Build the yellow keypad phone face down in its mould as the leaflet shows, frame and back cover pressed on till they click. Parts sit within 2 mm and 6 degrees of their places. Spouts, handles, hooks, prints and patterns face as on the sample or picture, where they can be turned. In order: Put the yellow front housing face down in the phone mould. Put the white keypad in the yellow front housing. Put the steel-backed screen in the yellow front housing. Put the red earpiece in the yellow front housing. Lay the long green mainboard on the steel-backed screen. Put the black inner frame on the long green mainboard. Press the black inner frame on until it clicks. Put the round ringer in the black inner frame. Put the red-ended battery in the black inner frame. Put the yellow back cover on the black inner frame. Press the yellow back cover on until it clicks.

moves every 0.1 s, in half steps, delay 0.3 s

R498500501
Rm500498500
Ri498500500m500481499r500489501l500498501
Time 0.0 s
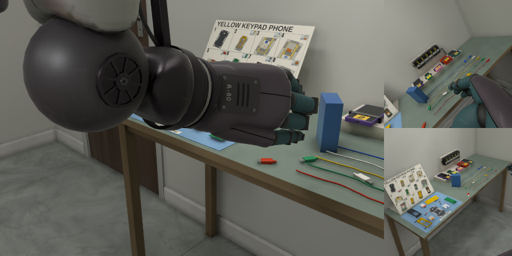C522 R512531350509540591599505488096t515488623i521606624m504606625r487607622l472604602e482425309

Ri496500500m500456485r500458494l502476507
R498498501i495500500m502446462r502437467l506446496
Rm502461457r503451448l507440468
Ri498500500m502484470l505463455
Rl501490466
Rm500499494
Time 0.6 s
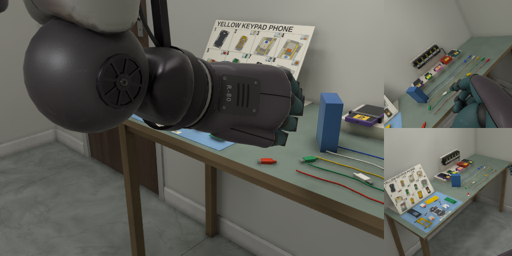C522 R512531350509540591599505488073t515488623i516604624m505548590r489542589l477548596e482425309

Rm500500496r500500498l500502495
Rm500500497r500501496l501501497 B503501500
Rr500501496 B511505500
Rr500500498l500500499 B523511500
Rr500500499 B535517500
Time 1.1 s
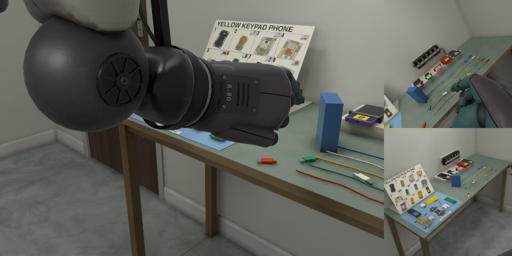C522 R512531350509540591599505488072t515488623i515606624m506544575r490540569l479539561e482425310

B544522500
B552525501
B557528501
B560529500
B561529500
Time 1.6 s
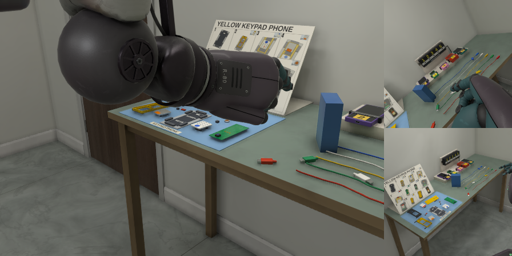C522 R512531367509540591599505488072t515488623i515606624m506544574r490540566l479539560e482425324

B560528500
B556527501
B549524500
B541520500
B531515500
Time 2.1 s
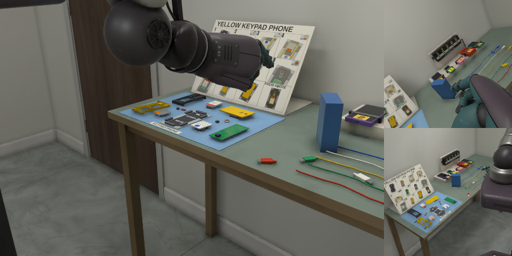C522 R514531405509540591599505489072t515488623i515606624m506544574r490540566l479539560e484425364

B521510500
hold
hold
hold
hold
